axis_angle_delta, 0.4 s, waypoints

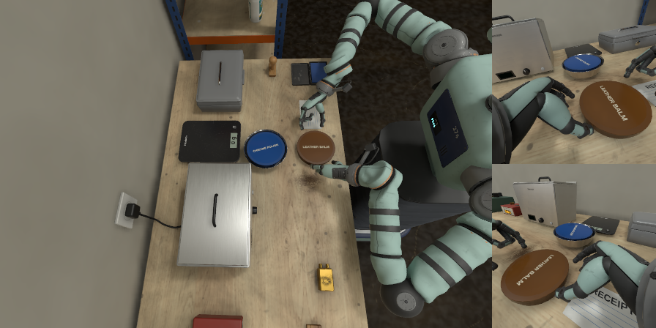R 452 -94 44, -12 69 -72, 99 17 0, 39, tips 12 4 104, 12 74 105, 6 37 62. L 427 52 44, 10 -57 -81, -99 -17 0, 41, tips 13 -3 104, 13 -76 105, 5 -37 62. Camera 635 378 832, 5 -38 -92, -100 -2 -5

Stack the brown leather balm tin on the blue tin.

right position: 0.0 0.4 -2.9; gripper: 3.6; thumb: 0.0 0.1 0.0; index: 0.0 -0.1 0.0; middle: 0.0 0.0 0.0
left position: 0.1 -0.4 -2.8; rotation: -0.90 0.44 0.00 0.5; gripper: 3.7; thumb: 0.0 -0.1 0.0; index: 0.0 0.4 0.1; middle: 0.0 0.0 0.0
